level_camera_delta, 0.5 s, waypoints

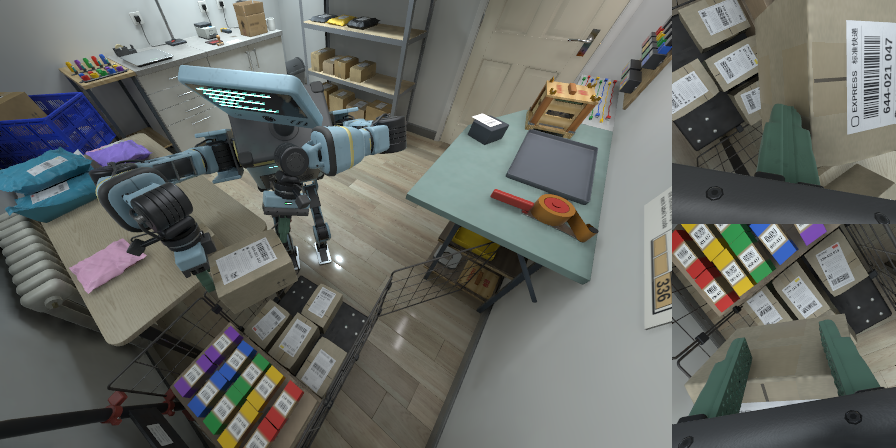R -314 513 263, 3 98 -17, -52 17 84, 54. L -152 512 378, -20 86 -46, -91 -34 -24, 0. Base. Camera 1490, -1 77 64, 100 2 0

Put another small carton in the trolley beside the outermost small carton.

R506499503500501499499 L493498499499502502501 B501499520
